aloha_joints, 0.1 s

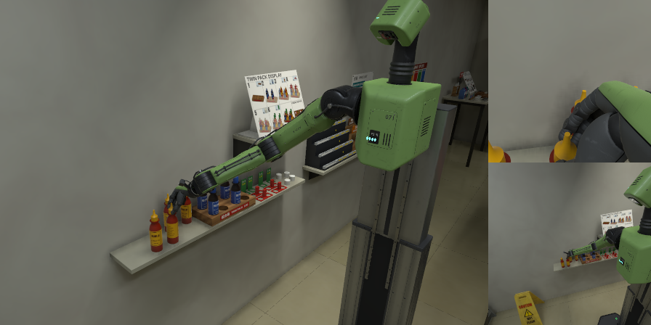R joints -3 50 68 -62 128, 387 -687 153, 42 -28 -86, -42 -90 9, 21, tips 15 27 124, 24 62 126, 6 63 126, -10 40 62. Torso joints 896. Base. Camera 1119 394 844, -68 -64 -36, -69 72 2
[-0.045, 0.879, 1.190, -1.082, 2.241, 0.22, 0.015, 0.027, 0.124, 0.024, 0.062, 0.126, 0.006, 0.063, 0.126, -0.010, 0.040, 0.062, 0.896, 0.000, 0.000, 0.000]

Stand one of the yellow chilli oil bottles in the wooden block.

[-0.040, 0.887, 1.248, -1.177, 2.251, 0.06, 0.016, 0.036, 0.122, 0.023, 0.056, 0.125, 0.006, 0.056, 0.123, -0.010, 0.040, 0.059, 0.896, 0.000, 0.000, 0.000]
